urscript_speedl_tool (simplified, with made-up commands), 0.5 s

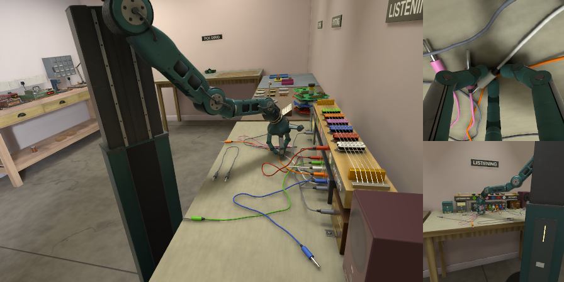R 258 489 997, 5 100 3, -89 6 -46, 20, tips 0 -18 153, 18 10 152, -14 8 153. Base. Camera 505, -4 38 92, 100 10 0

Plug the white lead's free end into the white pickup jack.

speedl(in_tool([0.000, 0.000, 0.001, 0.00, -0.01, 0.00]), a=5)
rq_move(255)
set_thumb([0.000, 0.047, -0.022])
set_index([-0.051, -0.028, -0.031])
set_middle([0.041, -0.024, -0.033])
set_base([0.000, 0.000, 0.000])
